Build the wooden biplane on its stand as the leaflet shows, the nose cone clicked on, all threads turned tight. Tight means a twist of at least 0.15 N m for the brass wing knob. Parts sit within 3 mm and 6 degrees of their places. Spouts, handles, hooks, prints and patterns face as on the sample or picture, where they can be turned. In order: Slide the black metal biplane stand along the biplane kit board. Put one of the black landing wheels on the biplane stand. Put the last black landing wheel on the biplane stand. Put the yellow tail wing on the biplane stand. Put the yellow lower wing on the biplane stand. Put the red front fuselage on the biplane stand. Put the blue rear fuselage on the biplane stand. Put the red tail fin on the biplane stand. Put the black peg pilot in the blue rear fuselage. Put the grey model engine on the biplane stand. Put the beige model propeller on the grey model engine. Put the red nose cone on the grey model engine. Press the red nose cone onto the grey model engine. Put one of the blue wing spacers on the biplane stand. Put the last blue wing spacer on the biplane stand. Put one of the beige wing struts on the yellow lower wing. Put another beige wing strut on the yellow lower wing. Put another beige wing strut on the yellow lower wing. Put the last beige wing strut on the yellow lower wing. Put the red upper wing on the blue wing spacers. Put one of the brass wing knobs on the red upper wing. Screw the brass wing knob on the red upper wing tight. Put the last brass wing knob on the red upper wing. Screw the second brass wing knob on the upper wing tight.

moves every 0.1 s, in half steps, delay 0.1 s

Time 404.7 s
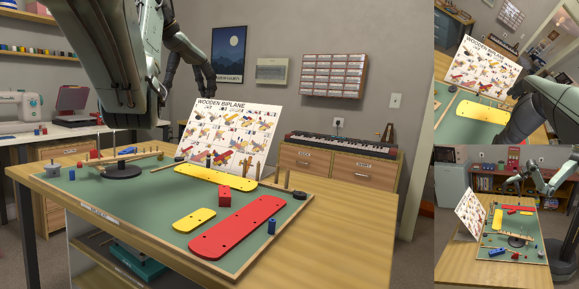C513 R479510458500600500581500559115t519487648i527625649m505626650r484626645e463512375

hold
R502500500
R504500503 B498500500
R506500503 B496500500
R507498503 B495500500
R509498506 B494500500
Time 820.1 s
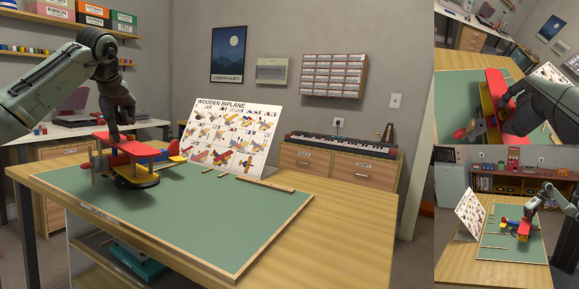C513 R430542444500600500506500600008t503537649i538573651m508554584r486550574e387532359

Rt506509499i495492498
Rt507507499i495492498
Rt506504500i496496499
R500500500t507503500i496496499
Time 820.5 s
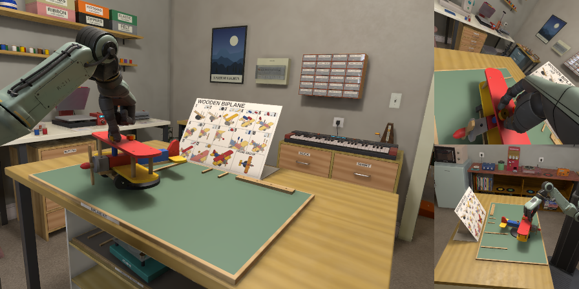C513 R430542444500600500506500600000t505542648i535568650m508554584r486550574e387532359

Rt508502499i495497498
Rt509502499i494497498
Rt510503499i493497498
Rt510504498i493496498
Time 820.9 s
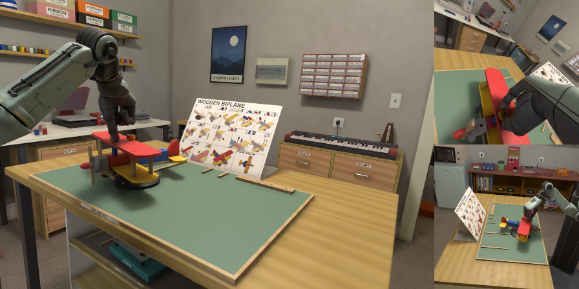C513 R430542444500600500506500600006t511538649i529572651m508554584r486550574e387532358

Rt510505498i494495498
Rt509506498i495494498
hold
Rt503497500i498503500
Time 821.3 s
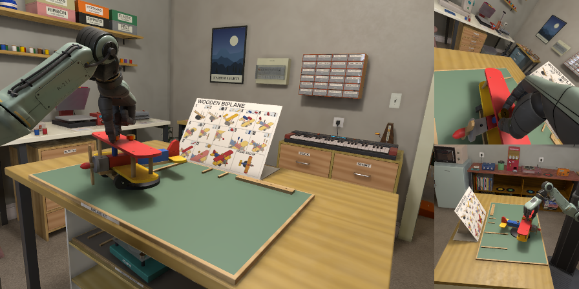C513 R430542444500600500506500600009t519536648i521574650m508554584r486550574e387532358

Rt502495500i500506500
Rt499495500i502505500
Rt492498500i507502500
Rt486503500i513497500
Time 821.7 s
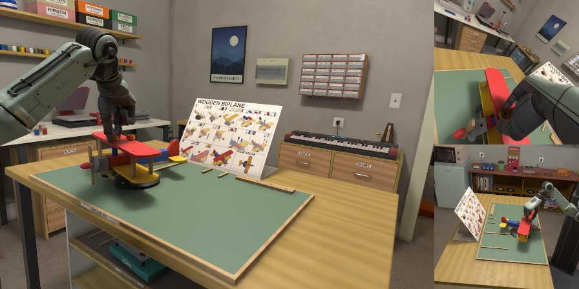C513 R430542444500600500506500600017t520531648i522580650m508554584r486550574e387532358

Rt484508500i515493500
Rt490509500i510492500
Rt497508499i502492499
Rt504508499i496491498
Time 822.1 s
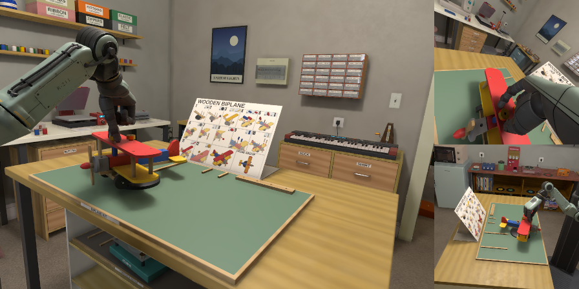C513 R430542444500600500506500600003t503540648i538571650m508554584r486550574e387532358

Rt507508499i495491498
Rt506504500i496495499
Rt506503500i496496499
Rt507502500i495497499
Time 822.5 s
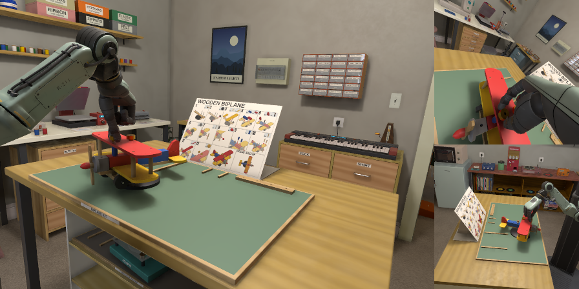C513 R430542444500600500506500600000t506542648i535568650m508554584r486550574e387532359

Rt509502499i495497498
Rt510502499i494497498
Rt511503499i493497498
Rt511504498i493496498
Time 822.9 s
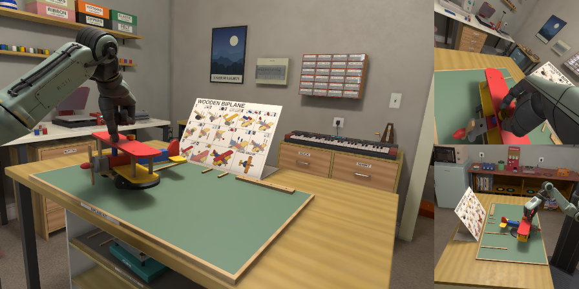C513 R430542444500600500506500600007t512537648i528573651m508554584r486550574e387532359

Rt510506498i494495498
Rt509507498
Rt504499500i498501500
Rt502496500i499504500
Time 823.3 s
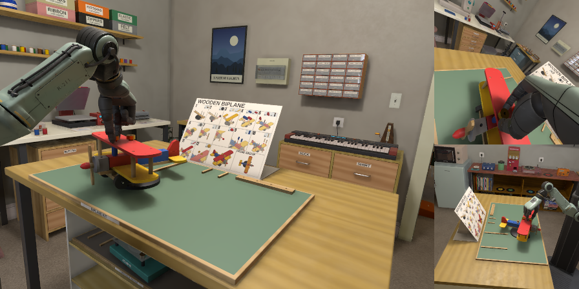C513 R430542444500600500506500600011t519535648i521576650m508554584r486550574e387532358

Rt501496500i500504500
Rt496497500i505503500
Rt489501500i511499500
Rt484506500i515494500
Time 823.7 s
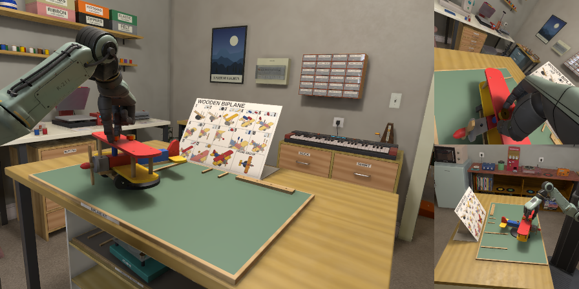C513 R430542444500600500506500600017t517531648i524580650m508554584r486550574e387532358

Rt486509500i513492500
Rt494509499i505492499
Rt502509499i498492498
Rt507508499i495491498
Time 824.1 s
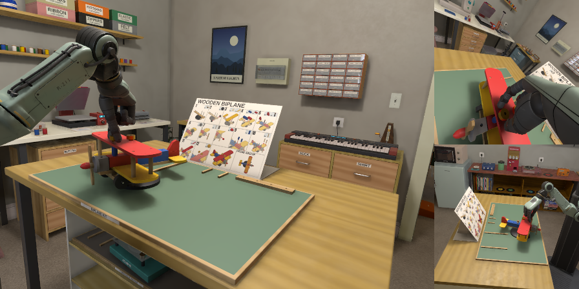C513 R430542444500600500506500600003t502540648i538570650m508554584r486550574e387532358

Rt508505500i496494499
Ri496495499
Rt507503500i495496499
Rt508503499i494496498
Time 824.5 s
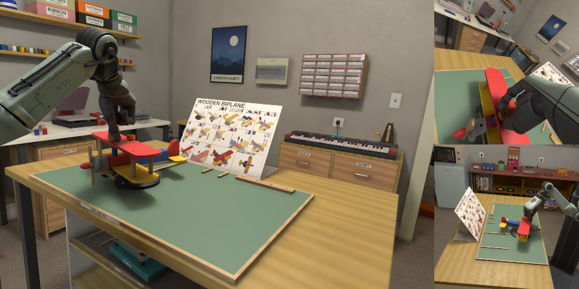C513 R430542444500600500506500600002t506541648i534570651m508554584r486550574e387532359

Rt510503499i494497498
Rt511503499i494496498
Rt511504498i494496498
Rt510505498i494495498
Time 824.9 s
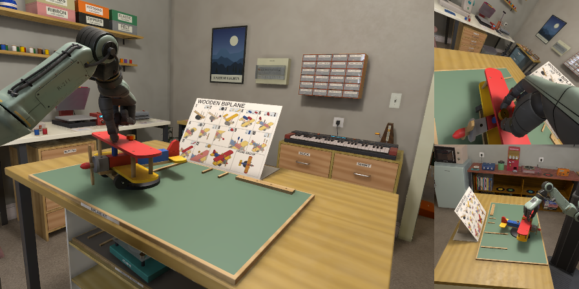C513 R430542444500600500506500600007t513537649i528573651m508554584r486550574e387532359

Rt509506498i495494498
Rt504499500i496501500
Rt502497500i498504500
Rt501495500i499505500
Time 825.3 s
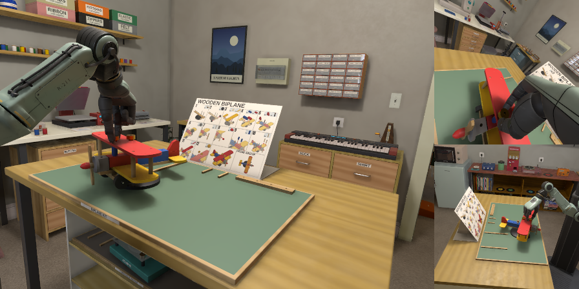C513 R430542444500600500506500600012t520535648i521576651m508554584r486550574e387532358

Rt498496500i503504500
Rt491499500i509501500
Rt485504500i514496500
Rt485508500i514492500
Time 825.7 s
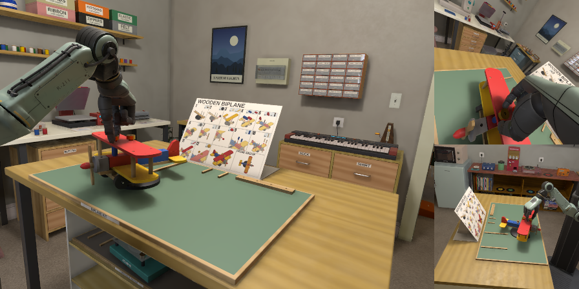C513 R430542444500600500506500600016t514531648i528579651m508554584r486550574e387532358

Rt491509500i508492500
Rt499509500i501492499
Rt505509499i496492498
Rt507508499i495492498
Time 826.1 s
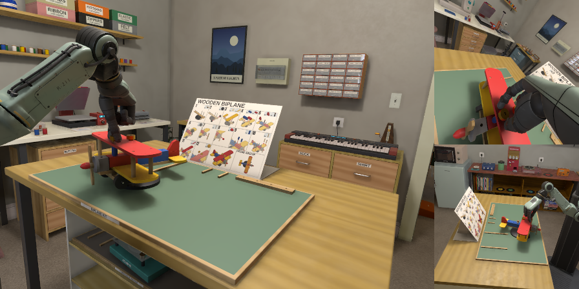C513 R430542444500600500506500600000t504543648i537568650m508554584r486550574e387532358

Rt506503500i496495499
R500500500t506502500i496496499
Rt508502499i496497498
Rt509502499i495498498
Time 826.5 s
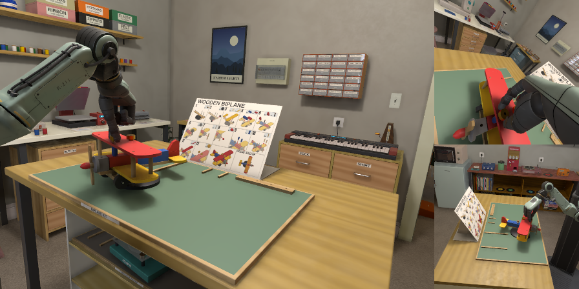C513 R430542444500600500506500600001t507541648i534569650m508554584r486550574e387532358

Rt510502499i493498498
Rt511503498i493497498
Rt510504498i493495498
Rt510506498i495494498
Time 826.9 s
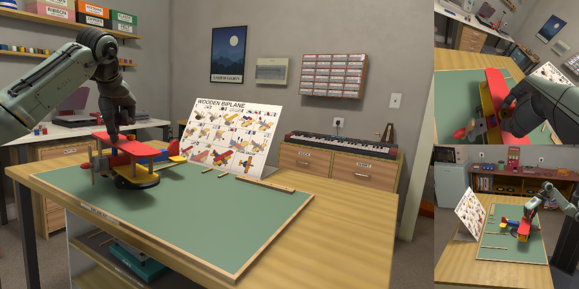C513 R430542444500600500506500600009t515536648i525574650m508554584r486550574e387532358

Ri497494498
Rt504498500i498502500
Rt502495500i499505500
Rt500495500i501505500
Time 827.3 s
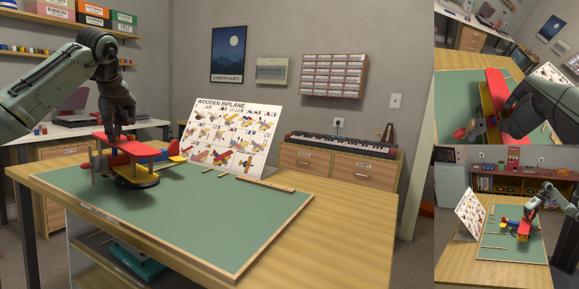C513 R430542444500600500506500600012t520534648i521576650m508554584r486550574e387532358

Rt494498500i506502500
Rt487503500i512498500
Rt484507500i515493500
Rt488509500i511492500
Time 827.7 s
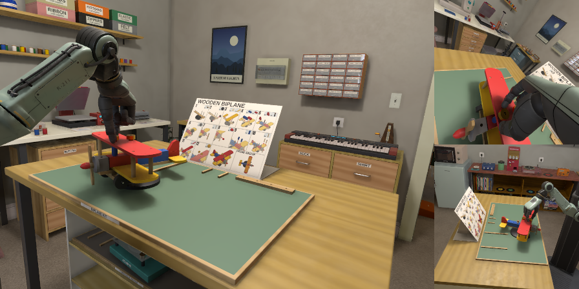C513 R430542444500600500506500600012t508534648i534577650m508554584r486550574e387532358

Rt496508500i504492500
Rt503508500i497492499
Rt506508499i494491498
Rt507505500i496495499
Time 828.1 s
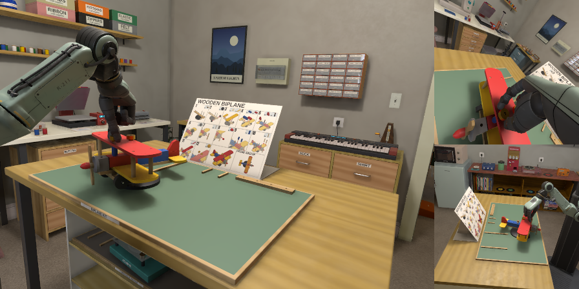C513 R430542444500600500506500600000t505542648i537568650m508554584r486550574e387532358

Ri496496498
Rt507503499i496496498
Rt508502499i495497498
Rt510502499i494497498
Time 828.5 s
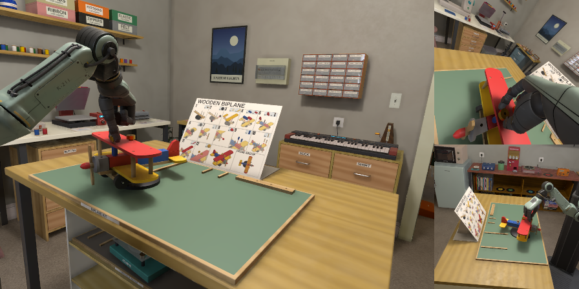C513 R430542444500600500506500600002t507541648i534570650m508554584r486550574e387532358

Rt511503499i493497498
Rt511504498i493496498
Rt511506498i494494498
Rt509507498i495493498
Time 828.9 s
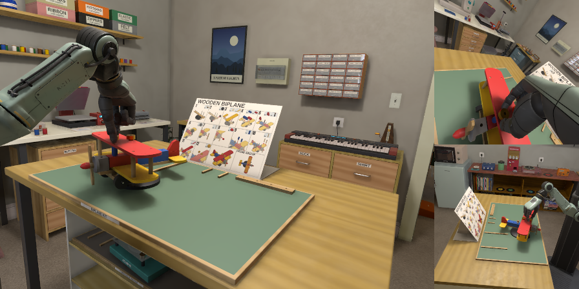C513 R430543444500600500506500600010t516536648i524575650m508554584r486550574e387532358

Rt505499500i497501500
Rt502496500i499503500
Rt501495500i500504500
Rt497497500i504503500
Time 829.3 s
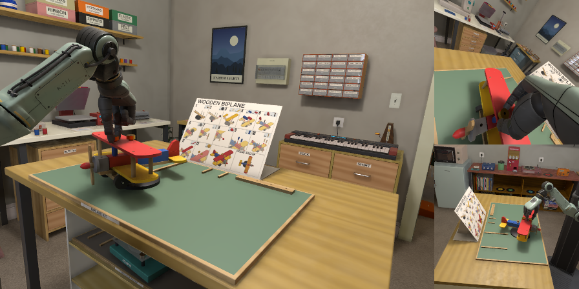C513 R430542444500600500506500600015t521532648i521578650m508554584r486550574e387532358

Rt490501500i510500500
Rt484505500i514495500
Rt485508500i514492500
Rt492508499i507492499
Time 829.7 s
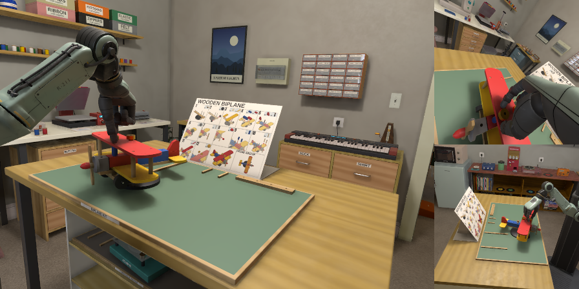C513 R430542444500600500506500600010t505535649i536575651m508554584r486550574e387532358

Rt501509499i500492499
Rt506509499i495492498
Rt507508499i495492498
Rt506504500i496496499
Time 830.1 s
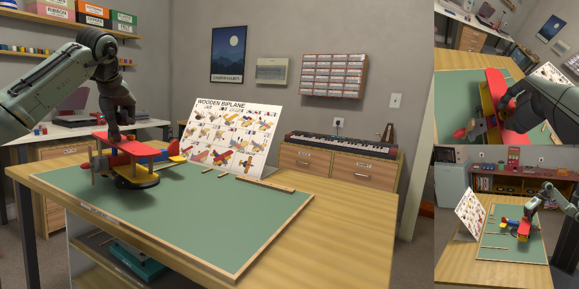C513 R430542444500600500506500600000t505543648i536568650m508554584r486550574e387532358

Rt507503500i496497499
Rt508502500i495497499
Rt509502499i494497498
Rt510503499i494497498
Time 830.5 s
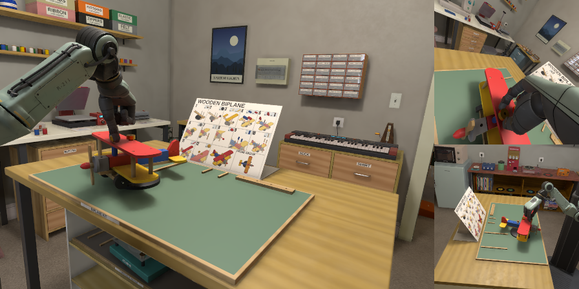C513 R430542444500600500506500600004t509540648i532571651m508554584r486550574e387532358

Rt510504498i493496498
Rt510505498i494495498
Rt509506498i495494498
Ri497494498
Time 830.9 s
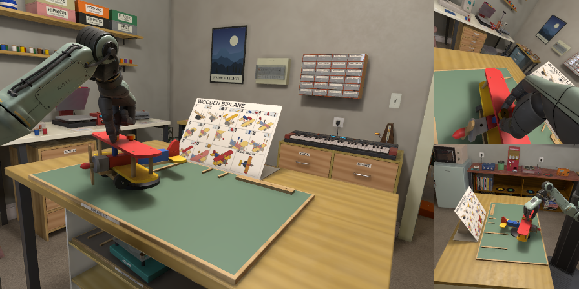C513 R430542444500600500506500600009t518536648i523574650m508554584r486550574e387532358

Rt503497500i498503500
Rt502495500i499506500
Rt499495500i501505500
Rt492498500i507502500
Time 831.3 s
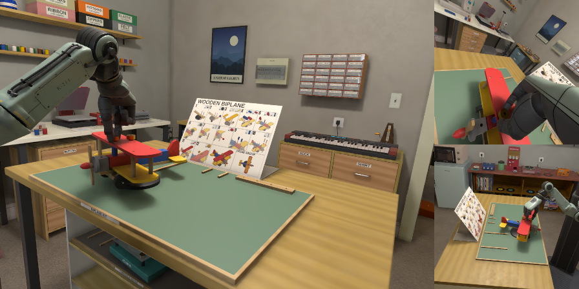C513 R430542444500600500506500600016t520532648i521579650m508554584r486550574e387532358

Rt486503500i513497500
Rt485508500i515493500
Rt490509500i510492500
Rt498508499i503492499
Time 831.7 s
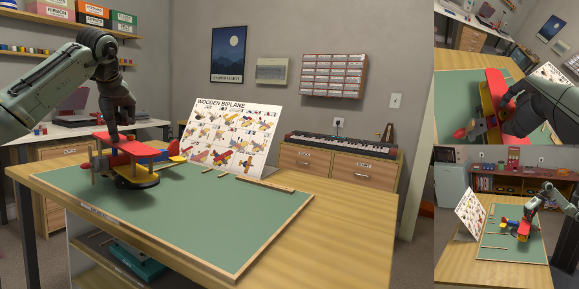C513 R430542444500600500506500600009t505536649i537575650m508554584r486550574e387532358

Rt504508499i497491498
Rt506508499i494491498
Rt506504500i495495499
Rt506503500i496496499
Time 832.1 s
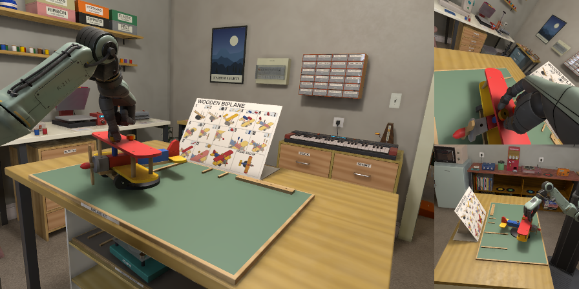C513 R430542444500600500506500600000t505543648i535568650m508554584r486550574e387532358

Rt507503500i496497499
Rt509502499i495497498
Rt510502499i494497498
Rt511503499i493497498
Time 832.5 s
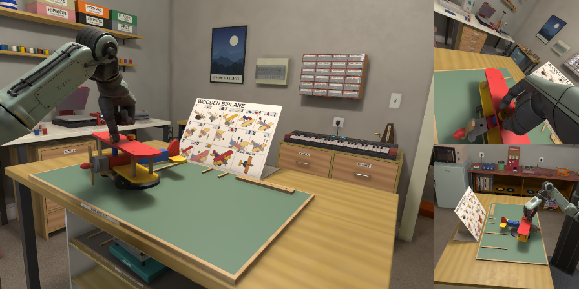C513 R430542444500600500506500600005t510539648i531572650m508554584r486550574e387532358

Rt511504498i493496498
Rt510506498i494495498
Rt509507498
Rt504499500i497501500
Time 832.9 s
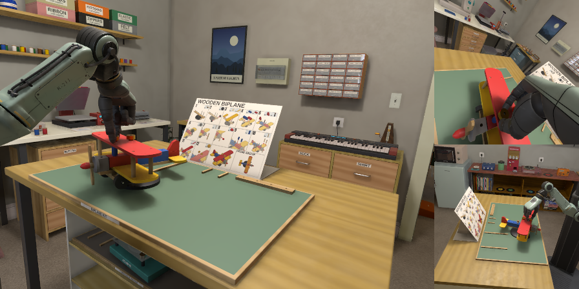C513 R430542444500600500506500600010t517535648i522575650m508554584r486550574e387532358

R498500500t502496500i499504500
Rt501496500i500504500
Rt496497500i505503500
Rt489501500i511499500
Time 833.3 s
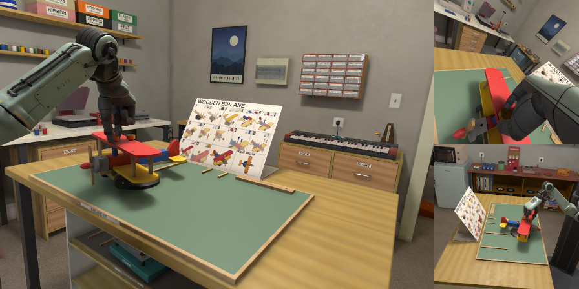C513 R430542444500600500506500600016t519531648i522579650m508554584r486550574e387532358

Rt484506500i515494500
Rt486509500i513492500
Rt494509499i506492499
Rt502509500i498492499
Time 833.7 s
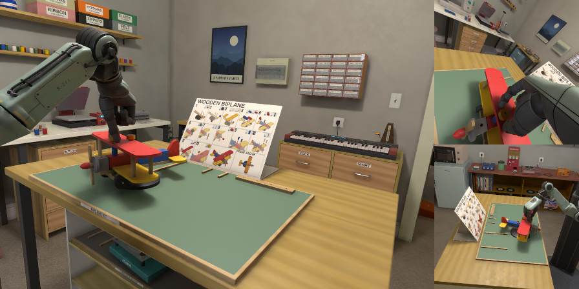C513 R430542444500600500506500600005t502539648i539572650m508554584r486550574e387532358

Rt507508499i495491498
Rt507505500i495494499
Rt507504500
Rt507503499i495496498
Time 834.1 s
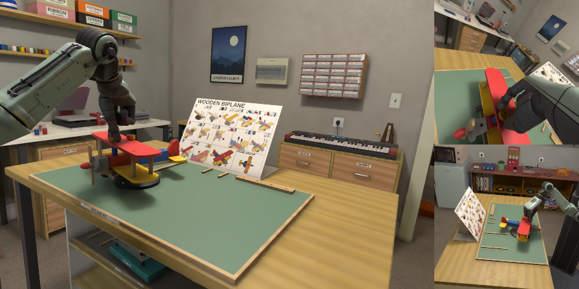C513 R430542444500600500506500600001t505542648i535569650m508554584r486550574e387532358

Rt509503499i495497498
Rt510503499i494497498
Rt510503499i493497498
Rt510504498i493496498
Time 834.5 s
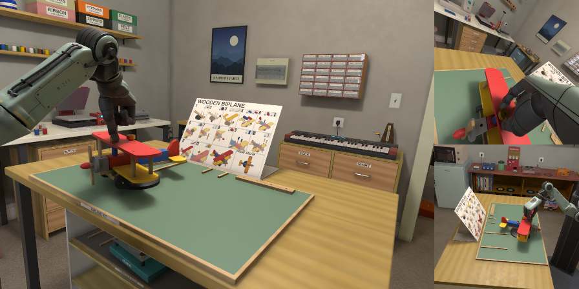C513 R430542444500600500506500600007t512538649i529573650m508554584r486550574e387532358

Rt510505498i494495498
Rt508506498i495494498
Rt504499500i496501500
Rt502497500i498504500
